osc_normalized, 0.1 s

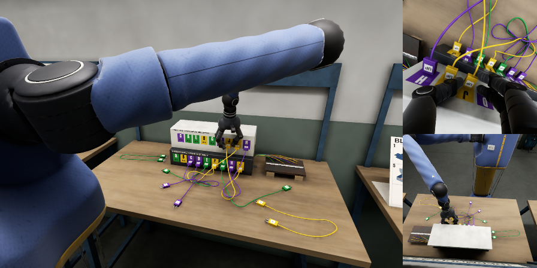R 833 -386 173, 25 5 -97, -35 94 -4, 28, tips 0 -24 176, 15 26 178, -15 26 178. Base. Camera -222 -562 667, 88 27 -38, 29 -96 -2

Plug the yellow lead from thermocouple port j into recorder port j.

[-0.087, 0.010, 0.035, -0.003, 0.007, 0.096, 0.47, 0.000, -0.008, 0.001, 0.000, 0.000, 0.000, 0.000, 0.000, 0.000, 0.000, 0.000, 0.000]
